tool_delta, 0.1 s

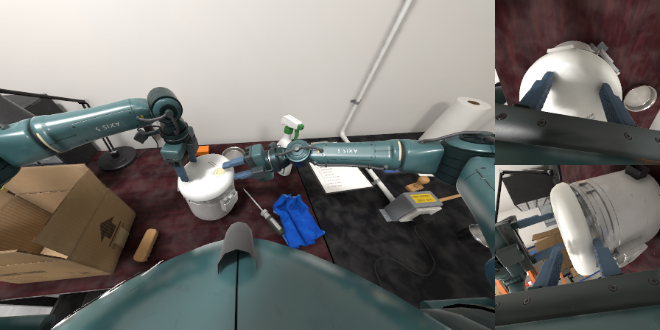R -51 392 335, -91 42 7, 42 91 -4, 46. L -183 386 342, -1 100 1, 9 0 100, 70. Base. Head -2 47. Camera 580, 0 74 68, 100 0 0

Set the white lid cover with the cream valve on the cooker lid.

R500506496498500500500 L500500500 B500500500
